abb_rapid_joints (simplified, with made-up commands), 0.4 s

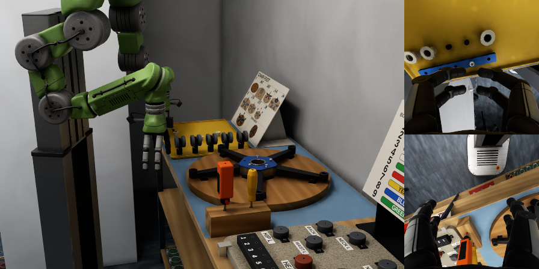R joints -5 -68 71 109 119 149 34, 265 -180 220, 0 0 -100, 0 100 0, 126, tips 18 -74 147, 18 74 147, -18 74 147, -18 -74 147. L joints 88 16 30 37 27 -102 41, 73 685 41, -8 -2 -100, 12 -99 1, 18, tips 18 17 130, 18 -17 131, -18 -17 131, -18 17 130. Torso joints 829. Base. Camera 629 -1594 782, -15 94 -32, 99 15 -1
T_ROB_R: MoveAbsJ [-4.8,-67.6,71.2,109.3,119.5,148.6,34.2], v10, fine, tool0;
T_ROB_R: g_MoveTo 126.1;
T_ROB_R: Set_thumb [18.4,-73.8,146.7];
T_ROB_R: Set_index [18.4,73.7,146.7];
T_ROB_R: Set_middle [-18.4,73.7,146.7];
T_ROB_R: Set_ring [-18.4,-73.7,146.7];
T_ROB_L: MoveAbsJ [88.4,16.0,30.4,37.0,27.1,-102.2,40.8], v10, fine, tool0;
T_ROB_L: g_MoveTo 18.0;
T_ROB_L: Set_thumb [18.5,16.9,130.3];
T_ROB_L: Set_index [18.4,-17.1,130.7];
T_ROB_L: Set_middle [-18.4,-17.1,130.8];
T_ROB_L: Set_ring [-18.4,16.7,130.1];
Set_torso [828.9];
Set_base [0.0,0.0,0.0];

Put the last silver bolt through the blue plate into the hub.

T_ROB_R: MoveAbsJ [-4.9,-67.6,71.2,109.3,119.4,148.6,34.3], v10, fine, tool0;
T_ROB_L: MoveAbsJ [88.2,16.3,29.5,36.8,26.2,-100.7,40.5], v20, fine, tool0;
T_ROB_L: g_MoveTo 18.1;
T_ROB_L: Set_index [18.4,-16.7,131.2];
T_ROB_L: Set_middle [-18.4,-17.2,130.9];
T_ROB_L: Set_ring [-18.4,16.4,130.0];
Set_base [0.1,-0.1,0.0];
